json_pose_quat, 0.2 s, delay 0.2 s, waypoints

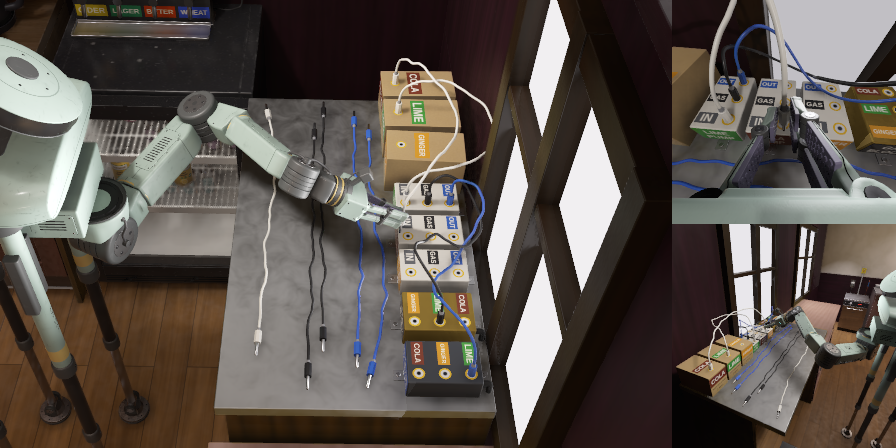R 859 48 130, 86 7 -51, 8 -100 1, 15. Base. Camera 693 -1164 1433, 2 67 -74, 100 0 3
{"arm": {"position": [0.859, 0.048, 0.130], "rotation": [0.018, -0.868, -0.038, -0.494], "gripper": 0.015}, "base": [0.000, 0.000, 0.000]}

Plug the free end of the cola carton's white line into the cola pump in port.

{"arm": {"position": [0.877, 0.050, 0.124], "rotation": [0.019, -0.867, -0.037, -0.496], "gripper": 0.000}}
